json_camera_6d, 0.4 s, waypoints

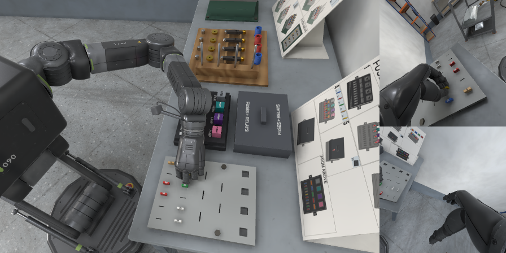R -262 186 298, 6 59 81, 90 32 -30, 96, tips 15 -12 123, 21 106 124, 4 106 125, -13 107 122, -28 104 102. L -9 138 691, 6 65 76, 18 -76 63, 2, tips 15 -38 125, 24 -55 126, 6 -55 125, -10 -40 66, -21 -39 59. Base. Camera 655, -6 -59 -81
{"right": {"position": [-0.262, 0.186, 0.298], "rotation": [0.430, -0.744, 0.511, 0.901, 0.316, -0.298], "gripper": 0.096, "thumb": [0.015, -0.012, 0.123], "index": [0.021, 0.106, 0.124], "middle": [0.004, 0.106, 0.125], "ring": [-0.013, 0.107, 0.122], "little": [-0.028, 0.104, 0.102]}, "left": {"position": [-0.009, 0.138, 0.691], "rotation": [-0.983, -0.097, 0.158, 0.176, -0.757, 0.630], "gripper": 0.002, "thumb": [0.015, -0.038, 0.125], "index": [0.024, -0.055, 0.126], "middle": [0.006, -0.055, 0.125], "ring": [-0.010, -0.040, 0.066], "little": [-0.021, -0.039, 0.059]}, "base": [0.000, 0.000, 0.000]}

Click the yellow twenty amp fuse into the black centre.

{"right": {"position": [-0.262, 0.186, 0.298], "rotation": [0.430, -0.745, 0.510, 0.901, 0.316, -0.298], "gripper": 0.096, "thumb": [0.015, -0.012, 0.123], "index": [0.021, 0.106, 0.124], "middle": [0.004, 0.106, 0.125], "ring": [-0.013, 0.107, 0.122], "little": [-0.028, 0.104, 0.102]}, "left": {"position": [-0.010, 0.135, 0.687], "rotation": [-0.983, -0.097, 0.157, 0.175, -0.757, 0.630], "gripper": 0.000, "thumb": [0.016, -0.052, 0.120], "index": [0.022, -0.051, 0.124], "middle": [0.006, -0.049, 0.122], "ring": [-0.010, -0.040, 0.061], "little": [-0.020, -0.039, 0.056]}, "base": [0.000, 0.000, 0.000]}
